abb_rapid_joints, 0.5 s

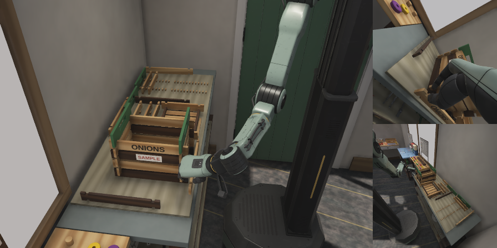R joints -67 28 61 -51 -96 61, 444 422 80, 9 -46 -88, 99 -6 13, 5, tips 19 39 149, 21 74 150, 8 52 90, -13 48 80. Torso joints 787. Base. Camera 352 1271 948, 10 -81 -58, -99 -12 -1
MoveAbsJ [-67.0,27.7,61.3,-50.8,-95.8,61.0], vmax, fine, tool0;
g_MoveTo 5.2;
Set_thumb [19.5,38.8,148.7];
Set_index [21.0,73.6,150.1];
Set_middle [8.0,52.4,89.7];
Set_ring [-13.4,48.3,79.6];
Set_torso [786.6];
Set_base [0.0,0.0,0.0];

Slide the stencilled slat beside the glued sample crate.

MoveAbsJ [-67.1,28.6,59.1,-50.6,-94.7,62.4], vmax, fine, tool0;
g_MoveTo 5.3;
Set_thumb [19.6,39.1,148.7];
Set_index [20.7,74.0,150.2];
Set_middle [7.9,52.3,89.7];
Set_ring [-13.4,48.4,79.3];
